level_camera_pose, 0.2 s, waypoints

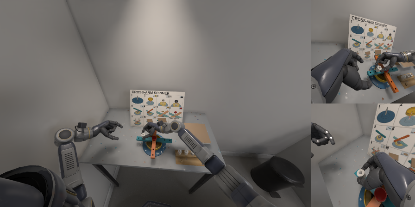R -76 599 380, -67 66 -33, -43 1 90, 9, tips 15 30 124, 15 63 125, 7 45 62, -10 43 55, -22 41 51. L -214 518 347, 81 59 -5, -7 0 -100, 41, tips 15 -8 125, 15 -85 126, 6 -43 74, -10 -41 66, -21 -39 60. Base. Camera 710, 0 65 76, 100 0 0
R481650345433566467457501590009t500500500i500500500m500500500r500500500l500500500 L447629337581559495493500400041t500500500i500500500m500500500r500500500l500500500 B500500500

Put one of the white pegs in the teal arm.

R481650345432566467457501590000t503528489i505471487
